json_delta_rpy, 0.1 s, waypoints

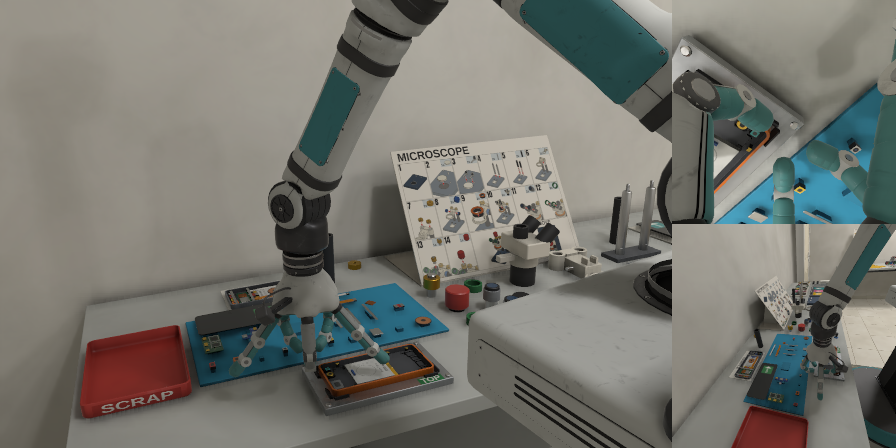R 512 224 36, 0 0 -100, 92 -39 0, 37, tips 0 -27 133, 110 -36 132, 16 21 132, -15 21 133, -110 -36 132. Base. Camera -198 530 501, 85 -43 -31, -46 -88 -4

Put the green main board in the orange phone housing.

{"arm": {"position": {"x": 19.6, "y": 13.8, "z": 0.8}, "rotation": {"roll": -0.1, "pitch": -0.4, "yaw": -9.5}, "grip": 0.24, "thumb": {"thumb_x": 0.0, "thumb_y": -0.4, "thumb_z": 0.0}, "index": {"index_x": 3.4, "index_y": -1.0, "index_z": -3.5}, "middle": {"middle_x": 0.4, "middle_y": 0.7, "middle_z": 0.0}, "ring": {"ring_x": -0.5, "ring_y": 0.5, "ring_z": 0.0}, "little": {"little_x": -3.6, "little_y": -1.1, "little_z": -3.6}}, "base": {"forward": 0.1, "left": 0.5, "turn_left": 0.0}}
